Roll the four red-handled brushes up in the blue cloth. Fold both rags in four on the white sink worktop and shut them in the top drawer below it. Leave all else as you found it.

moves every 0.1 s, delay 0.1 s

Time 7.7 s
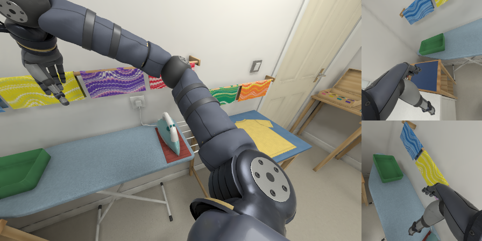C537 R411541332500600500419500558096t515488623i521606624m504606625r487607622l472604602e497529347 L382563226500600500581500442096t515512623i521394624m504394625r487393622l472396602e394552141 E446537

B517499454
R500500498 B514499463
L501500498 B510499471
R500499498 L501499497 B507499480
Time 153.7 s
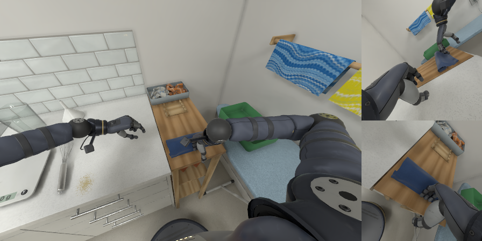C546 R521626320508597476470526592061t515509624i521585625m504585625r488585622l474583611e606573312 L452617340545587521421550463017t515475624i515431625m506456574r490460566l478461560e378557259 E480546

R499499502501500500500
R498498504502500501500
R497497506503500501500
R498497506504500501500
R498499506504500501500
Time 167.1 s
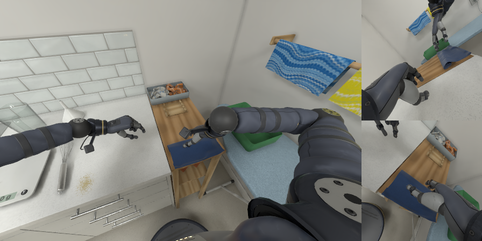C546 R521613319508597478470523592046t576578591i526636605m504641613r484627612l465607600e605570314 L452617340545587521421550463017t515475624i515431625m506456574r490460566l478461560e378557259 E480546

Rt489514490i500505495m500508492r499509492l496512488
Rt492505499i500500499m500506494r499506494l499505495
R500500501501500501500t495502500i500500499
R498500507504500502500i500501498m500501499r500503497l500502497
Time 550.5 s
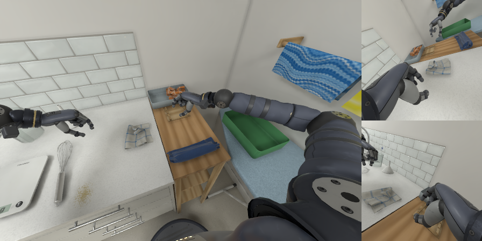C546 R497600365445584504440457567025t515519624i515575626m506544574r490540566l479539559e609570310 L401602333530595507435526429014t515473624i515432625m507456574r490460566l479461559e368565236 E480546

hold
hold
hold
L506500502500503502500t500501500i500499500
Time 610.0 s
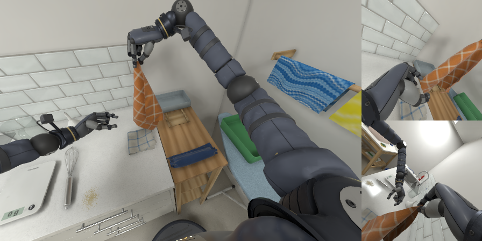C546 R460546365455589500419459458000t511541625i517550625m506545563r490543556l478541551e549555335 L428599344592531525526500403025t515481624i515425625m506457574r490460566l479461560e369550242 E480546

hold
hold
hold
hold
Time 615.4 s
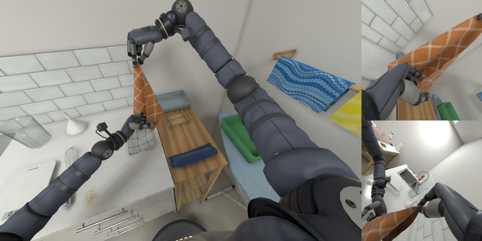C546 R460546365455589500419459458000t511541625i517550625m506545563r490543556l478541551e549555335 L465604352594509533534500406021t515478625i516428626m506457575r490460566l478461560e391607243 E480546

hold
L498499502t500494500i500506500
L498499502t500495500i500506500
L498499502t500495500i500506500
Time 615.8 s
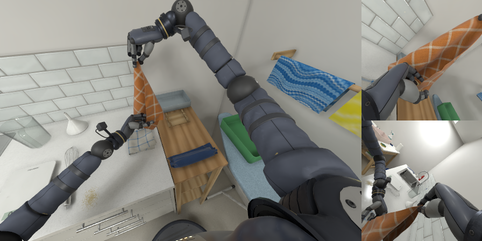C546 R460546365455589500419459458000t511541625i517550625m506545563r490543556l478541551e549555335 L465604353594509533534500406011t515471625i516435626m506457575r490460566l478461560e390606243 E480546

L499500501501499499500t500496500i500506500
L499500501t499495500i500506500
L500500500500500500500t499495500i500506500
Lt500495500i501506500
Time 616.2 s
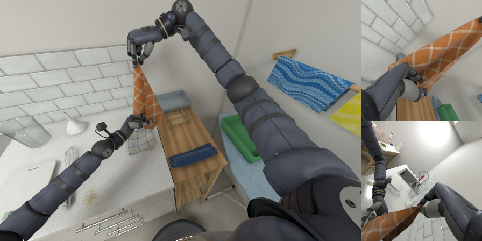C546 R460546365455589500419459458000t511541625i517550625m506545563r490543556l478541551e549555335 L464604353594508534534500406001t515465625i516442626m506457575r490460566l478461560e390606244 E480546

Lt500495500i501507500
Lt500495500i501507499
Lt500494500i501506499
Lt500493499i501506498
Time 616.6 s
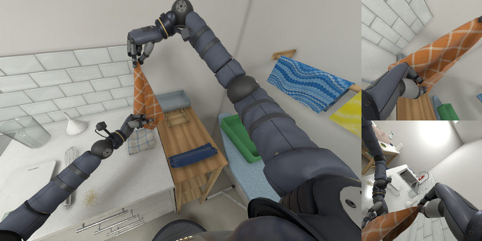C546 R460546365455589500419459458000t511541625i517550625m506545563r490543556l478541551e549555335 L464604353594508534534500406000t515462625i516447626m506457575r490460566l478461560e390606244 E480546

Lt500492499
Lt501489496i502511496m500500499r500500499l501500499
Lt502481492i503520492m500500497r500500497l501500497
L500500500t503475488i505527488
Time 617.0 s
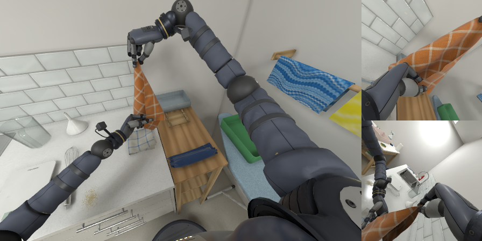C546 R460546365455589500419459458000t511541625i517550625m506545563r490543556l478541551e549555335 L464604353594508534534500406000t515460626i517446626m506457574r490460565l479461559e390606244 E480546

Lm500500497r500500497l501500497
L500500500m500500497r500500497l501499497
Lm500500497r500500497
Lm500500497r500500497l500500498
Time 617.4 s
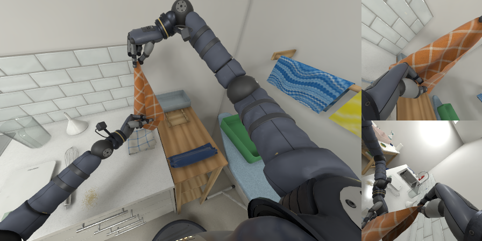C546 R460546365455589500419459458000t511541625i517550625m506545563r490543556l478541551e549555335 L464604353594508534534500406000t515462625i516448626m506457570r490460561l479460555e390606244 E480546

Lm500500497r500499497l500500498
Lm500500497l500500498
Lm500500497r500499498l500499498
Lm500500497
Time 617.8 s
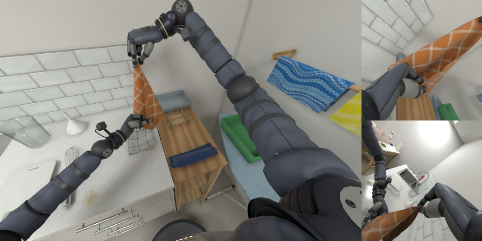C546 R460546365455589500419459458000t511541625i517550625m506545563r490543556l478541551e549555335 L464604353594508534534500406000t515462625i517448626m506457565r490459558l479460552e390606244 E480546

Lm500499498r499499499l500499499
Lr499499499l500499499
Lm500499499
Lr500499499
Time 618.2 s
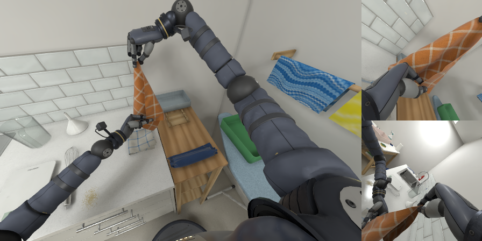C546 R460546365455589500419459458000t511541625i517550625m506545563r490543556l478541551e549555335 L464604353594508534534500406000t515462625i517448626m506456563r490458557l478459551e390606244 E480546

hold
Lr500499499
hold
hold
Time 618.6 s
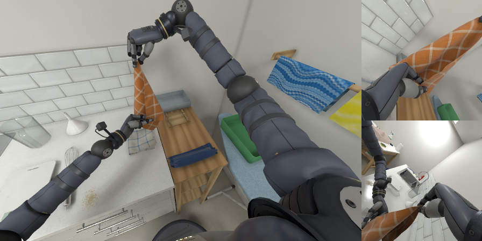C546 R460546365455589500419459458000t511541625i517550625m506545563r490543556l478541551e549555335 L464604353594508534534500406000t515462625i517448626m506455563r490457556l478459551e390606244 E480546

hold
hold
hold
R500500499499501500500 L497499498500500502500
R501500498498503500500 L493498496499499504500e500503494
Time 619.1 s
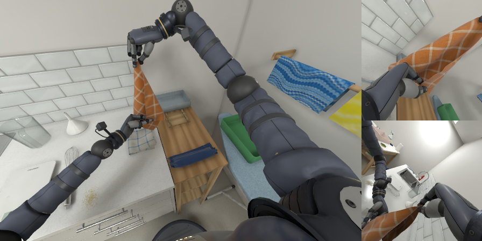C546 R460546365455589500419459458000t511541625i517550625m506545563r490543556l478541551e549555335 L464604353594508534534500406000t515462625i517448626m506455563r490457556l478459551e390606244 E480546

R501500498498504501500 L491497495499499504500e500504492
R501499498498504501500 L492496495499499504500
R501500498498504501500 L492496496500499505500
R501501498498504501500 L491496496500499505500
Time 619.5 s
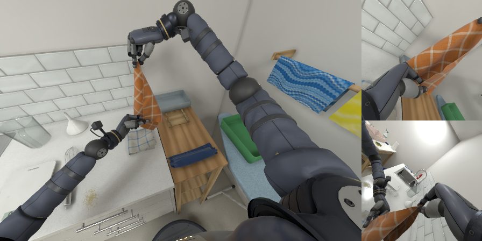C546 R460546364454589500417457464000t511541625i517550625m506545563r490543556l478541551e552557335 L460603351592516535536502407000t515462625i517448626m506455563r490457556l478459551e390607240 E480546

R501501498497505501500 L490496495499500505500
R501500498497506501500 L490495495499499506500
R501500498497506500500 L490494494499499506500
R501500497497506500500 L489495494499499506500
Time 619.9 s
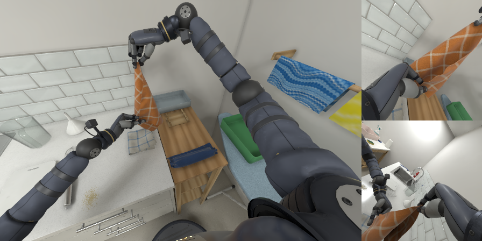C546 R461547363453588500415455473000t512541625i517550625m506545563r490543556l478541551e555559335 L456601349590524536537503407000t515462625i517448626m506455563r490457556l478459551e387605238 E480546

R501500497497506501500 L488493494499499507500
R501501497497507501500 L488493494499499508500
R502501498496508501500 L487492494499499508500
R502502497496508501500 L487491494499499508500
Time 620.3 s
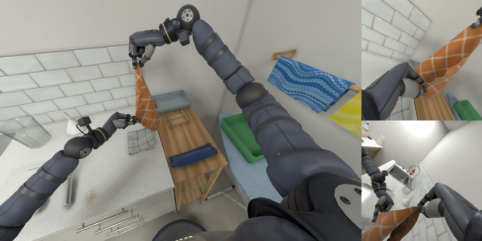C546 R461547362452588501413453483000t511541625i517550625m506545563r490543556l478541551e558561335 L451599347587533537537506407000t515462625i517448626m506455563r490457556l478459551e384603236 E480546

R502502497496508502500e514503498 L486491493498498509500
R502501497496509502500 L486491492498498510500
R502501496495510501500 L486489493498498510500
R502502495495510501500 L485488493499499511500
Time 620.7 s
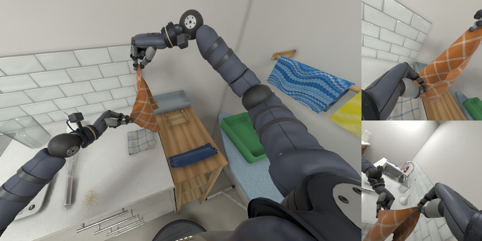C546 R462548361451587502413451497000t511541625i517550625m506545563r490543556l478541551e564562334 L444596344580546538539509408000t515462625i517448626m506455563r490457556l478459551e380598234 E480546

R502503496495510502500 L485488493499499511500
R501503496495510502500 L485488493498498511500
R502504496494511501500 L486488493498498512500
R502504496494511501500 L486487493498498512500
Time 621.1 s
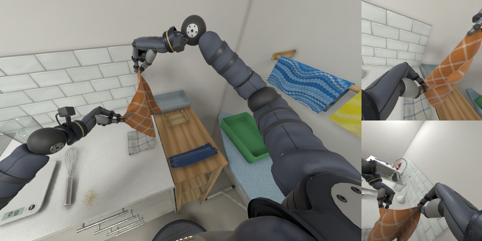C546 R462549359449586502415449514000t512541625i517550625m506545563r490543556l478541551e569563333 L438591341571559539540513409000t515462625i517448626m506455563r490457556l478459551e375591232 E480546

R502504496494511502500 L486487494498498512500
R502504495495511502500 L487487494498498512500
R502505496495512501500 L488487494498498513500
R502505496494512501500 L488487494498498513500
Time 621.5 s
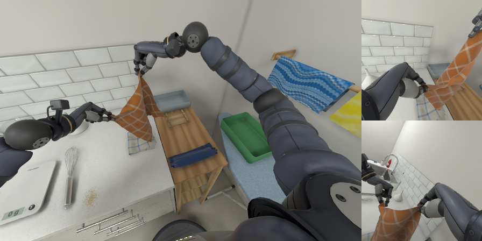C546 R463551358448585504420449532000t512541625i517550625m506545563r490543556l478541551e573564332 L431586338557572539540517410000t515462625i517448626m506455563r490457556l478459551e372585232 E480546

R502505496494511502500 L488487495498498512500
R502506496494511502500 L489487495498498512500
R502506496494511501500 L490487495498498512500
R502506496495511501500 L491488496498498512500
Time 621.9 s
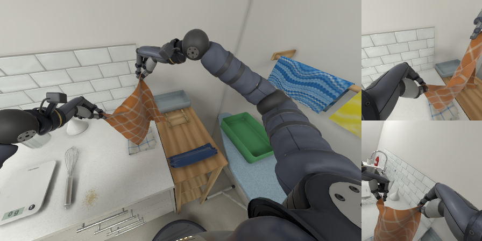C546 R464554356447584506429452552000t512541625i517550625m506545563r490543556l478541551e576565331 L425580335540583538539523411000t515462625i517448626m506455563r490457556l478459551e370578235 E480546

R502506495495510501500 L491488497498498511500
R502506496495510501500e503501499 L492488497498498511500
R502506496495510501500e500499500 L493488497499498510500
R502506497495509501500 L494489497499498510500e499487507
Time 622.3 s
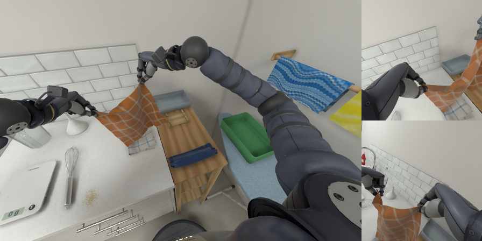C546 R465556355446584508438454564000t512541625i517550625m506545563r490543556l478541551e577566330 L421576334526589537538526411000t515462625i517449626m506455563r490457556l478459551e370574237 E480546

R501506497496509501500 L495490497498499509500
R501505497496508501500 L495489498498499509500
R501506496496508501500 L495491498498499508500
R501506497496507501500 L496491499499498508500
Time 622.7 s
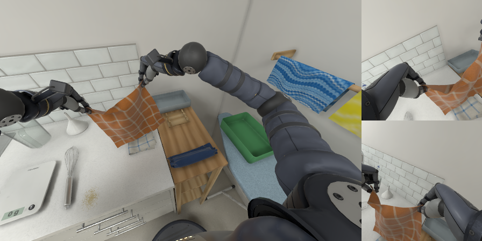C546 R465559353446583509449458575000t512541625i517550625m506545563r490543556l478541551e576566330 L418571333512593535535529411000t515462625i517449626m506455563r490457556l478459551e370568241 E480546

R501505497497507501500 L497492499499498507500
R501504497497506501500 L498492499499499507500
R501504497497506500500 L498493499499499507500
R501504498497506500500 L498493499499499506500
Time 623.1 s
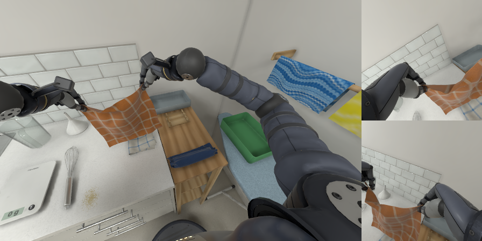C546 R466561352445583510456461581000t512541625i517550625m506545563r490543556l478541551e575568331 L416568333502594534534531411000t515462625i517449626m506455563r490457556l478459551e370566243 E480546

R501504498498505501500 L498494499499499505500
R501504498498504501500 L498494500499499505500
R501504498498504500500 L499494500500499505500
R501504499498505500500 L499495500500500505500
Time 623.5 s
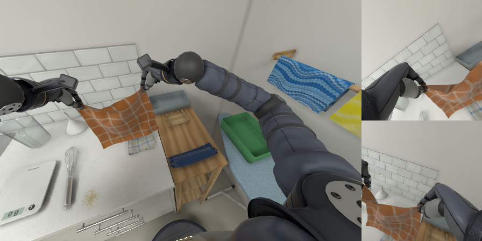C546 R466562351445583512462463585000t512541625i517550625m506545563r490543556l478541551e574569331 L415566332494594533533533412000t515462625i517449626m506455563r490457556l478459551e371564246 E480546

R500504499498504500500 L499495500499500504500
R500503498498503501500 L500495500499499504500
hold
R501500499499501500500
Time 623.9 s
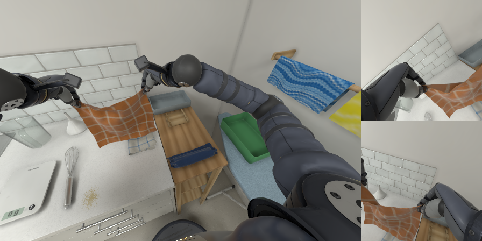C546 R466564351445583512467465588000t512541625i517550625m506545563r490543556l478541551e573569331 L415564332488594532532534412000t515462625i517449626m506455563r490457556l478459551e372562248 E480546

hold
L499499499
hold
hold
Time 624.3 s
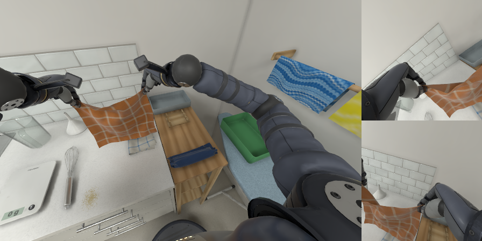C546 R466564351446583512468466588000t512541625i517550625m506545563r490543556l478541551e573569331 L415564332488594532532534412000t515462625i517449626m506455563r490457556l478459551e372562248 E480546

hold
R500500500
hold
L500500500
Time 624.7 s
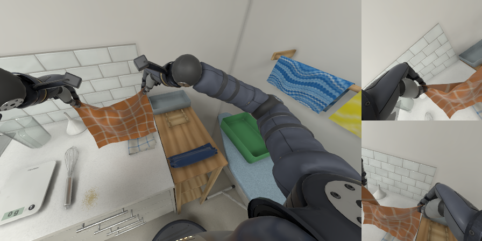C546 R466564351446583512468466588000t512541625i517550625m506545563r490543556l478541551e573569331 L414564332488594532532534412000t515462625i517449626m506455563r490457556l478459551e372562248 E480546

R500500500
hold
hold
hold
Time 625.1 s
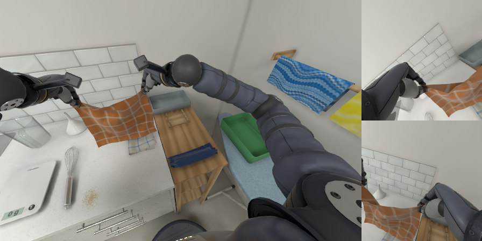C546 R466564351446583512468466588000t512541625i517550625m506545563r490543556l478541551e573569331 L415564332488594532532534412000t515462625i517449626m506455563r490457556l478459551e372562248 E480546

hold
hold
hold
hold
B499500500
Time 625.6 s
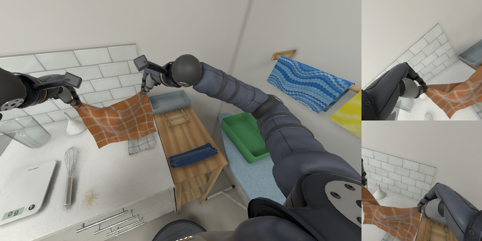C546 R466564351446583512468466588000t512541625i517550625m506545563r490543556l478541551e573569331 L415564332488594532532534412000t515462625i517449626m506455563r490457556l478459551e372562248 E480546

B492500500
B479500500
B465500500
B453500500
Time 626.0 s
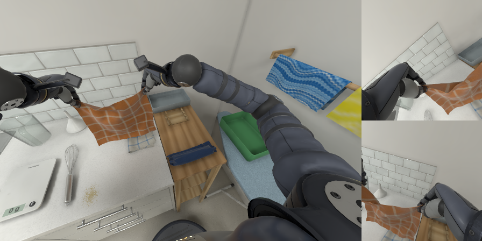C546 R466565350446583511468467589000t512541625i517550625m506545563r490543556l478541551e573569330 L415564332488594531532533411000t515462625i517449626m506455563r490457556l478459551e372561248 E480546

B445500500
B441500500
B441500501
B446500501
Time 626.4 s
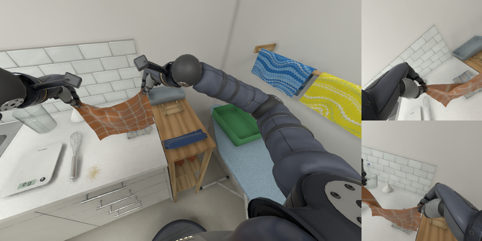C546 R466563351445583512468466588000t512541625i517550625m506545563r490543556l478541551e571569335 L414563332488594532532534412000t515462625i517449626m506455563r490457556l478459551e370562252 E480546

B455500500
B467500500
B481500500
hold
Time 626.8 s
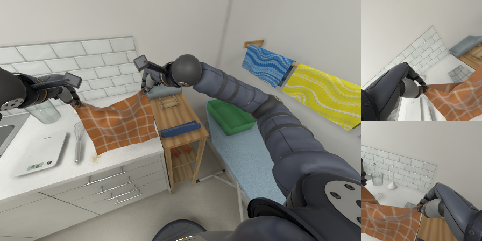C546 R466563351445583512468466588000t512541625i517550625m506545563r490543556l478541551e572569333 L414563333488594532532535412000t515462625i517449626m506455563r490457556l478459551e371562251 E480546

hold
hold
hold
hold
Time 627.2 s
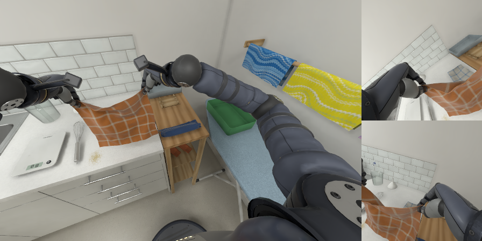C546 R466564351446583512468466588000t512541625i517550625m506545563r490543556l478541551e573569330 L415564332488594532532534411000t515462625i517449626m506455563r490457556l478459551e372561247 E480546

hold
hold
hold
hold
